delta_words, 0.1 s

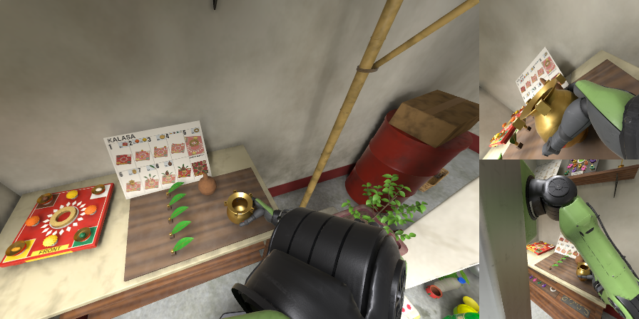R 1 696 390, -96 21 -20, -21 0 98, 96, tips 16 -5 125, 21 113 119, 3 114 120, -13 109 120. Base. Head -50 45. Camera 1531, 0 71 71, 100 0 0

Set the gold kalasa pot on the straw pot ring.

R up 2 tipaway 0 close 7t499530502i499483505m501488502r500497501 B500500500
